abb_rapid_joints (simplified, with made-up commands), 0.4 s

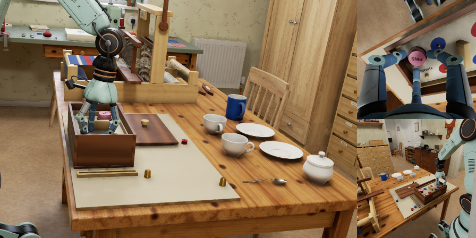R joints 26 -1 125 1 51 -52, 274 -154 103, -14 -2 -99, 90 43 -13, 49, tips 0 -33 146, 28 16 146, -28 16 146. Torso joints 114. Base. Camera -51 -1200 524, 47 83 -31, 88 -45 12
MoveAbsJ [26.3,-1.1,125.3,1.4,51.5,-52.3], v10, fine, tool0;
g_MoveTo 49.0;
Set_thumb [0.0,-32.6,146.4];
Set_index [28.3,16.0,146.1];
Set_middle [-28.0,16.1,146.0];
Set_torso [113.8];
Set_base [0.0,0.0,0.0];

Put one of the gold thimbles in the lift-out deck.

MoveAbsJ [30.7,0.5,115.7,4.6,59.5,-58.5], v150, fine, tool0;
g_MoveTo 32.0;
Set_thumb [0.0,-21.7,146.4];
Set_index [18.3,11.0,146.1];
Set_middle [-19.0,11.1,146.0];
Set_base [-0.1,0.0,0.0];
